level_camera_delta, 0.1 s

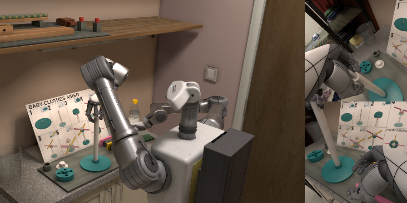R -79 827 1525, -30 76 -57, -88 0 47, 44, tips 14 21 134, 26 81 135, 6 81 135, -11 43 71. L -208 664 1466, 0 100 0, 75 0 66, 28, tips 15 -28 134, 25 -73 135, 6 -73 135, -11 -43 71. Base. Camera 922, 3 36 93, 100 -8 0

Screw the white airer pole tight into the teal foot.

R500500500500500500501t500500500i500500500m500501500r500500500 L500500499500501500499t500498500i500500500m500500500r500500500 B500500500
